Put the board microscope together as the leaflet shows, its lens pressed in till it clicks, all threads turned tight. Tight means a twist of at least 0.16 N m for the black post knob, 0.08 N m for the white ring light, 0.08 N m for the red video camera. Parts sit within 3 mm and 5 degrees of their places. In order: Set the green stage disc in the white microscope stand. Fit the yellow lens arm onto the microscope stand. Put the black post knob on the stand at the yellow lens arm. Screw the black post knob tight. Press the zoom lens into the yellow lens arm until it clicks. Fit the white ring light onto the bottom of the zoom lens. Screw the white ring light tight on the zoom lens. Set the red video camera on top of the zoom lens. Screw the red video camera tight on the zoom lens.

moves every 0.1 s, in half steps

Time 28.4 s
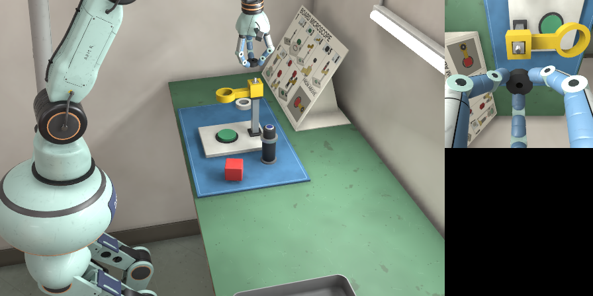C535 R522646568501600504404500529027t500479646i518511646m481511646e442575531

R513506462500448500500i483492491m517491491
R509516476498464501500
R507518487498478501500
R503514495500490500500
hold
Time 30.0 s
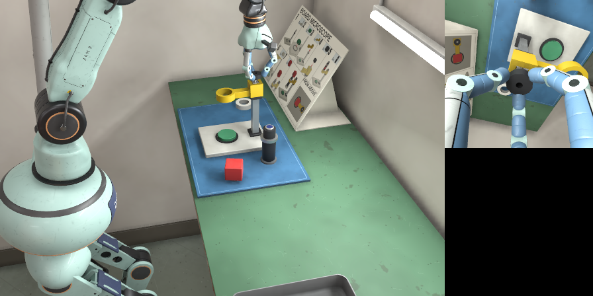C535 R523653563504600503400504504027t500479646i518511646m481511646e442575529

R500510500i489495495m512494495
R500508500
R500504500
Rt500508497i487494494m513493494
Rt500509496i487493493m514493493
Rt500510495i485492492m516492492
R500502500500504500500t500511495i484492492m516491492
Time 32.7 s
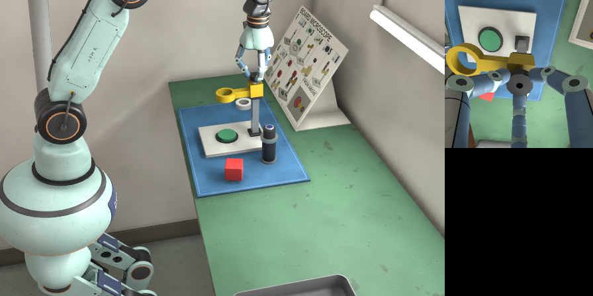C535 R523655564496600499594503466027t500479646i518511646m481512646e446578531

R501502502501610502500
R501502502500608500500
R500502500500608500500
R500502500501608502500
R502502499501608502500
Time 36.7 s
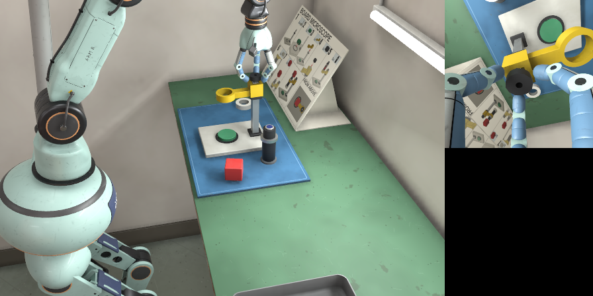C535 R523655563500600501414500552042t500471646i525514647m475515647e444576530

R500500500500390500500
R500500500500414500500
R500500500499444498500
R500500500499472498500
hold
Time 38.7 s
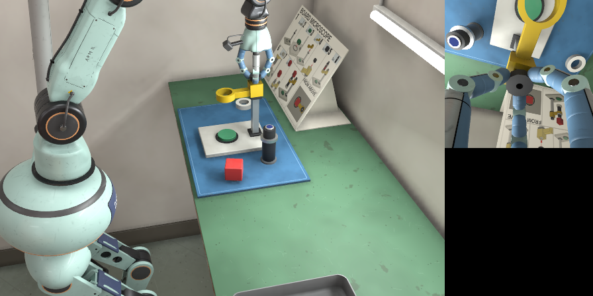C535 R523656563500600501502499600027t500479647i519510646m482512646e444576530

R501500502501616502500
R501500502501616502500
R501500502500616500500
R503500501500614500500i484495493m513490493
R503500501501614502500
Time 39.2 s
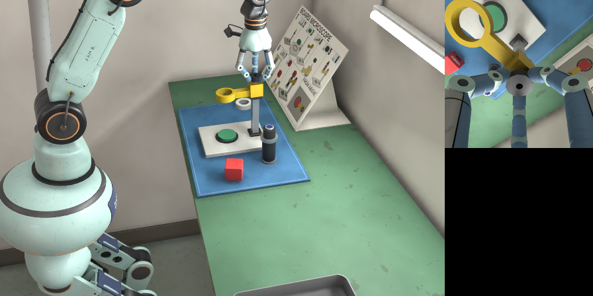C535 R523656563500600500594500534027t500479647i519510646m481511646e444576530

R502500499501614502500
R502500499500616500500
R502500499500616500500
R502500499500614500500
R501500497501616502500
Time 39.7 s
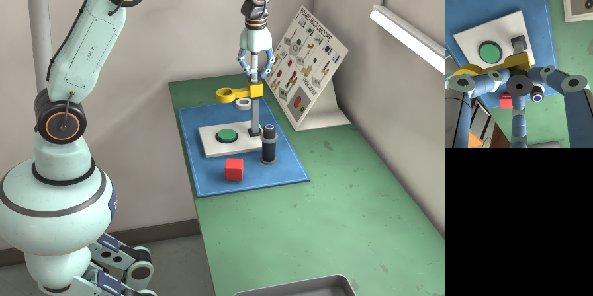C535 R523656564500600501581500441027t500479647i519510646m481511646e444576531

R499500498501616502500
R499500498500614500500
R499500498498614501500
R499500498499614503500
R499500498501614502500
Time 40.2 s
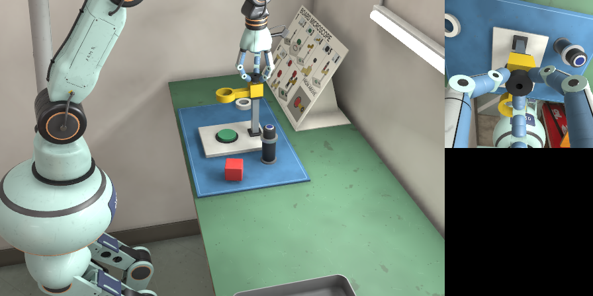C535 R523656564500600501474501403027t500479647i519510646m481511646e445577530

R497500499500610500500
R497500499500586500500i484496493
R498500501501556502500
R498498501499528503500
hold
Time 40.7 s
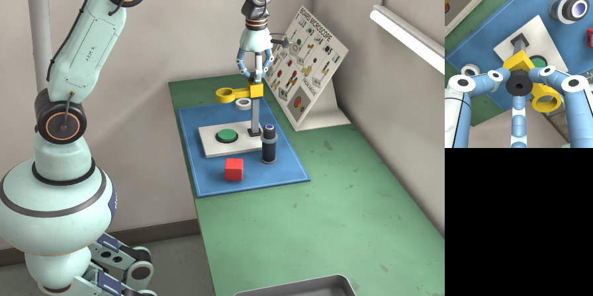C535 R523656563500600501419501441027t500479647i518511646m481511646e444576530

hold
R498500501500498500500t500509496i488496495m510493495
R498500501500492500500t500503499i496499499m504498499
R498498501500468500500t500499500i501501500m499500500
R498500501500440500500t500497500i503502500m498502500
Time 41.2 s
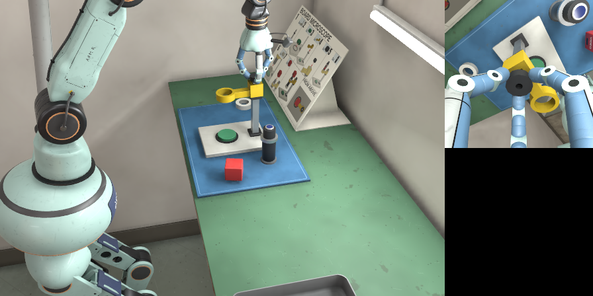C535 R523656563500600501425500434029t500478647i519512647m480511647e445577530

R498500501501416497500t500495500i504502500m496503500
R498500501501400497500t500493499i506503500m494504500
R499500498500394500500i504502500m496503500
R500500500500390500500t500497500m498501500
R500500500499390498500i501500500
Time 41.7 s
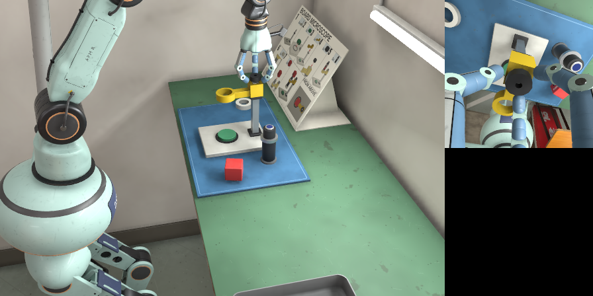C535 R523656563500600501508501400043t500470646i525515646m474515646e444576530

R500500500499390498500
R500500500500392500500t500501500
R500500500500390500500
R500500500501392497500
R500500500501390497500
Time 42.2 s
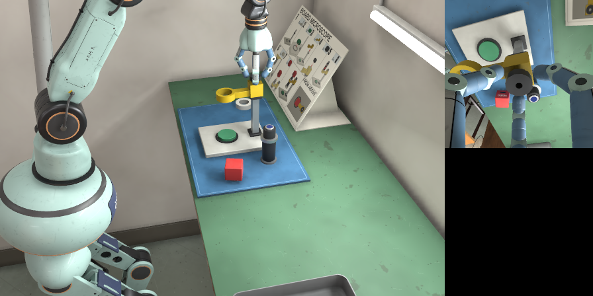C535 R523656563500600501590500456042t500471647i525514646m474515646e444576530

R500500500500392500500
R500500500500392500500
R500500500499390498500
R500500500499390498500
R500500500500392500500
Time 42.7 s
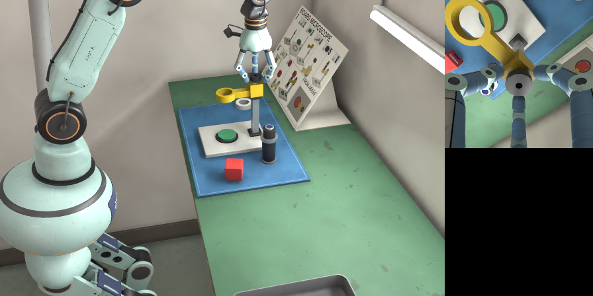C535 R523656563500600501583499555042t500471647i525514646m474515646e444576530

R500500500500390500500
R500500500499390498500
R500500500499394498500
R500500500500392500500
R500500500500392500500
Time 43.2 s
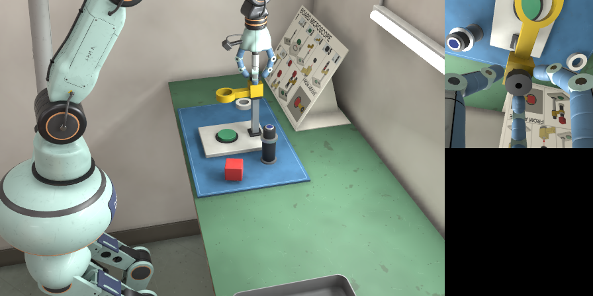C535 R523656563500600501495499600042t500471647i525514646m474515646e444576530

R500500500501392497500
R500500500501392497500
R500500500499392498500
R500500500499392498500
R500500500500390500500
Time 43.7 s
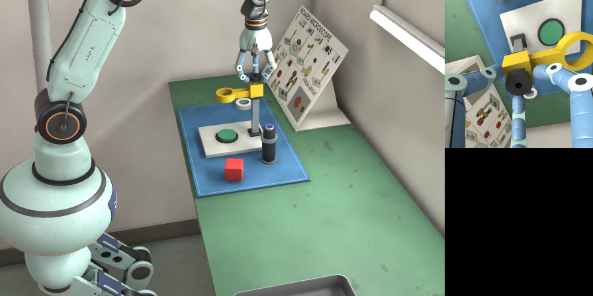C535 R523656563500600501411500546042t500471647i525514646m474515646e444576530

R500500500500396500500
R500500500499418498500
R500500500499444498500
R500500500500472500500
hold
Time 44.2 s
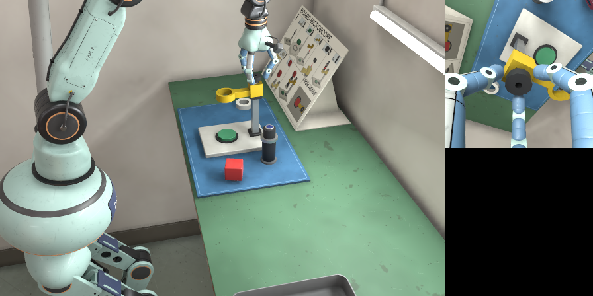C535 R523656563500600501402500482042t500471647i525514646m474515646e444576530

hold
hold
R500500500500502500500t500505500i492495500m509495500
R500500500500506500500
R500500500500512500500t500505500i496498500m504498500
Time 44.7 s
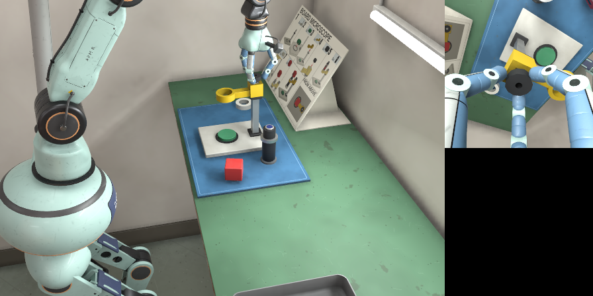C535 R523656563500600501401500484032t500475647i520511647m480512647e444576530

R500500500500522500500t500505500i499500500
R500500500500546500500t500503500i499500500m501499500
R500500500500570500500t500504498i492496497m508495497
R500500500501592502500t500508496i486493494m513492494
R500500500501606502500t500508496
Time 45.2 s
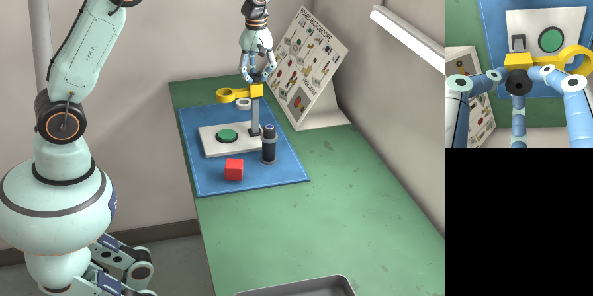C535 R523656563500600501411499545027t500478646i520509647m481511646e444576530

R500500500500614500500i486495494
R500500500498616501500t500508497i485494493m513492494
R500500500501614502500t500509496i483494492m514491493
R500500500501614502500t500510496i483493492m515491493
R500498500501616502500i483494492
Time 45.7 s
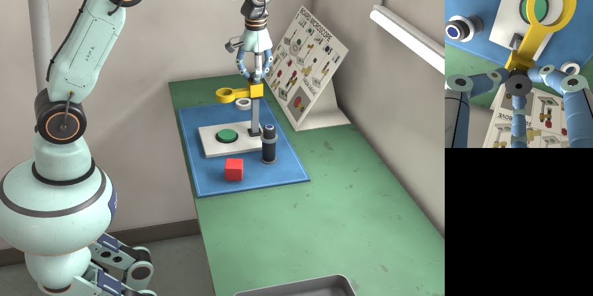C535 R523656563500600501488499599027t500478646i519509646m482511646e444576530

R500500500499618503500m515491492
R500500500499616503500
R500498500500614500500
R500500500500616500500
R500500500501616502500
